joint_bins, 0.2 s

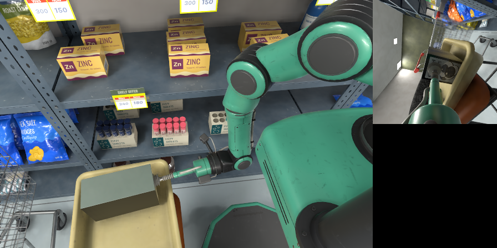R joints -44 80 43 70 -54 -93 -120, 190 428 846, -15 99 -8, 34 -2 -94, 0. Torso joints 829. Camera -94 363 1480, 61 -7 -79, -12 -99 0

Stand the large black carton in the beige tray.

128 131 127 125 128 128 128 0 128
